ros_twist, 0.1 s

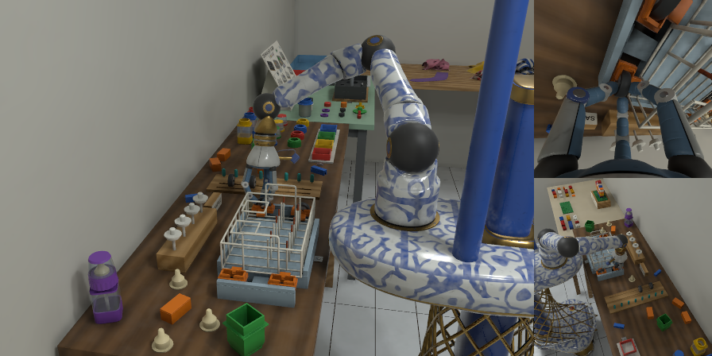R 438 -103 73, 1 25 -97, 5 97 25, 17, tips 0 -17 146, 13 9 146, -15 8 146. Base. Camera 122 1087 686, 22 -89 -41, -97 -24 -1

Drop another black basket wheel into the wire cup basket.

twist: {linear: {x: 0.000, y: 0.000, z: 0.000}, angular: {x: 0.08, y: -0.03, z: -0.01}}
gripper: {position: 0.018}
thumb: {thumb_x: 0.000, thumb_y: -0.011, thumb_z: -0.010}
index: {index_x: 0.020, index_y: 0.001, index_z: 0.000}
middle: {middle_x: -0.011, middle_y: 0.011, middle_z: 0.000}
cmd_vel: {linear: {x: 0.000, y: 0.000}, angular: {z: 0.00}}
